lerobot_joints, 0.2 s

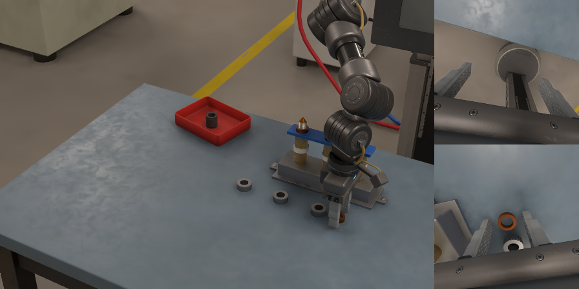R joints 94 -10 -130 42 -64 32 -120, 654 -62 864, 0 0 -100, 100 -3 0, 51. L joints 136 36 -100 140 -72 37 -163, 346 215 1117, 0 0 -100, 0 -100 0, 110. Torso joints 715. Base. Camera 1846 272 1851, -74 -39 -55, -46 89 -1
{"right_j1.pos": 94.5, "right_j2.pos": -9.6, "right_j3.pos": -129.7, "right_j4.pos": 42.1, "right_j5.pos": -63.5, "right_j6.pos": 32.3, "right_j7.pos": -120.4, "right_grip.pos": 46, "left_j1.pos": 135.7, "left_j2.pos": 36.2, "left_j3.pos": -99.8, "left_j4.pos": 140.1, "left_j5.pos": -71.7, "left_j6.pos": 36.8, "left_j7.pos": -163.2, "left_grip.pos": 100, "t1.pos": 714.7, "forward.pos": 0.0, "left.pos": 0.0, "turn_left.pos": 0.0}

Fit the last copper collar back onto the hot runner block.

{"right_j1.pos": 94.5, "right_j2.pos": -9.5, "right_j3.pos": -129.7, "right_j4.pos": 42.1, "right_j5.pos": -63.5, "right_j6.pos": 32.3, "right_j7.pos": -120.4, "right_grip.pos": 21, "left_j1.pos": 135.7, "left_j2.pos": 36.2, "left_j3.pos": -99.8, "left_j4.pos": 140.1, "left_j5.pos": -71.7, "left_j6.pos": 36.8, "left_j7.pos": -163.2, "left_grip.pos": 100, "t1.pos": 714.7, "forward.pos": 0.0, "left.pos": 0.0, "turn_left.pos": 0.0}
